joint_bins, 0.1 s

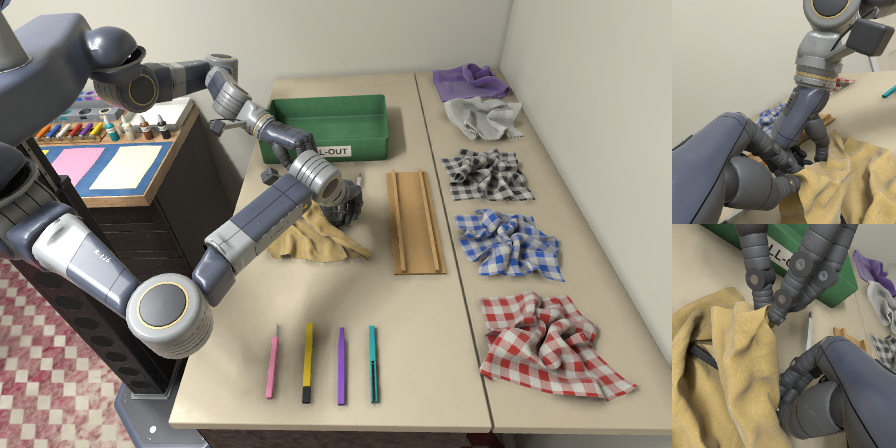R joints 23 78 -80 75 92 -62 -27, 533 16 19, 0 0 -100, 26 97 0, 0, tips 15 42 123, 21 55 125, 4 56 125, -13 51 122, -28 53 109. L joints 60 72 -92 126 30 -47 64, 473 66 92, 34 -39 -86, -85 27 -46, 0, tips 17 -40 125, 23 -53 127, 8 -50 126, -12 -47 122, -27 -49 109. Torso joints 560. Base. Camera 602 -637 641, -7 71 -70, 100 4 -7

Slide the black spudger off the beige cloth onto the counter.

128 128 128 128 128 128 128 0 128 128 128 128 128 128 128 128 128 128 128 128 128 128 128 128 128 128 128 128 128 128 1 128 128 128 128 128 128 128 128 128 128 128 128 128 128 128 128 128 128 128
